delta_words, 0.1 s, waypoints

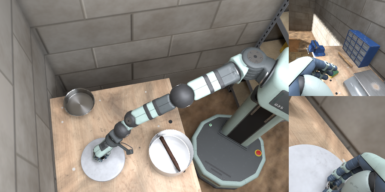R -148 1287 291, -7 98 -17, -89 -14 -44, 12, tips 12 24 105, 17 49 106, 3 49 106, -11 43 102. L 485 824 147, -88 48 -1, -10 -16 98, 81, tips 13 10 103, 18 -89 104, 3 -89 105, -11 -90 102. Camera 1320, 3 91 42, 100 -3 0

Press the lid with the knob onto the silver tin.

R left 1 up 2 near 1 tipaway 0 close 12t502520494i499487495m501495497r500500500 L right 0
